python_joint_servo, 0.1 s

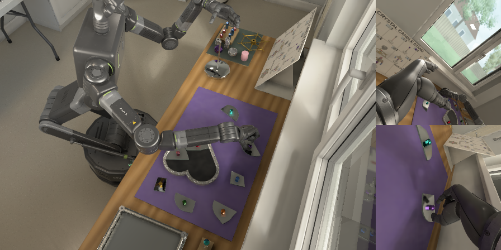R joints 85 47 -73 62 96 -46 -71, 717 -340 41, 48 -21 -85, 41 91 0, 17, tips 15 24 125, 15 69 126, 6 44 74, -10 40 66, -21 39 60. L joints 56 14 5 102 72 -74 59, 582 121 331, 0 -100 -5, -100 0 -5, 96, tips 15 12 123, 21 -106 124, 4 -106 125, -13 -107 122, -28 -104 102. Torso joints 171. Base. Camera 468 -1047 1193, -2 57 -82, 100 5 1
right.servo_j([1.479, 0.820, -1.269, 1.082, 1.683, -0.797, -1.238])
right.gripper.move(0.017)
right.move_thumb(0.015, 0.024, 0.125)
right.move_index(0.015, 0.069, 0.126)
right.move_middle(0.006, 0.044, 0.074)
right.move_ring(-0.010, 0.040, 0.066)
right.move_little(-0.021, 0.039, 0.060)
left.servo_j([0.983, 0.241, 0.088, 1.787, 1.253, -1.294, 1.033])
left.gripper.move(0.096)
left.move_thumb(0.015, 0.012, 0.123)
left.move_index(0.021, -0.106, 0.124)
left.move_middle(0.004, -0.106, 0.125)
left.move_ring(-0.013, -0.107, 0.122)
left.move_little(-0.028, -0.104, 0.102)
torso.move(0.171)
base.move(0.000, 0.000, 0.000)

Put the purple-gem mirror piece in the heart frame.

right.servo_j([1.459, 0.811, -1.264, 1.068, 1.685, -0.783, -1.254])
right.gripper.move(0.010)
right.move_thumb(0.015, 0.029, 0.125)
right.move_index(0.015, 0.063, 0.126)
right.move_ring(-0.010, 0.040, 0.065)
